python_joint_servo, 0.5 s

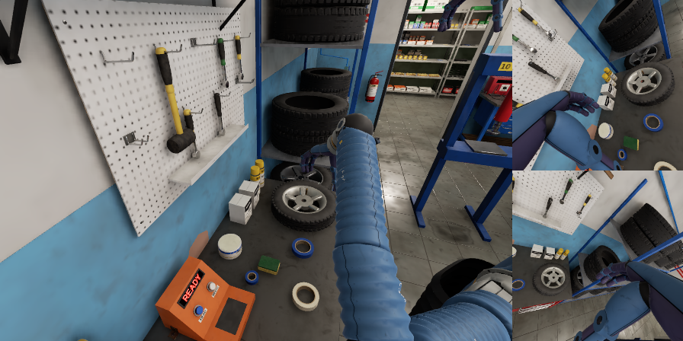R joints 162 7 -95 52 -62 110 -132, 437 53 993, 0 0 -100, 100 0 0, 116, tips 15 -27 139, 23 111 142, 6 111 142, -11 111 137. L joints 7 115 30 117 107 -79 39, 492 446 565, 0 0 -100, -100 -3 0, 116, tips 15 27 139, 23 -111 142, 6 -111 142, -11 -112 137. Torso joints 400. Camera -11 925 1023, 76 -35 -54, -43 -90 -1
right.servo_j([2.831, 0.130, -1.662, 0.909, -1.082, 1.917, -2.301])
right.gripper.move(0.116)
right.move_thumb(0.015, -0.027, 0.139)
right.move_index(0.023, 0.111, 0.142)
right.move_middle(0.006, 0.111, 0.142)
right.move_ring(-0.011, 0.111, 0.137)
left.servo_j([0.119, 2.002, 0.532, 2.038, 1.861, -1.378, 0.679])
left.gripper.move(0.116)
left.move_thumb(0.015, 0.027, 0.139)
left.move_index(0.023, -0.111, 0.142)
left.move_middle(0.006, -0.111, 0.142)
left.move_ring(-0.011, -0.112, 0.137)
torso.move(0.400)

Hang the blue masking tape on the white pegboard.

left.servo_j([0.016, 1.966, 0.441, 2.171, 1.683, -1.213, 0.817])
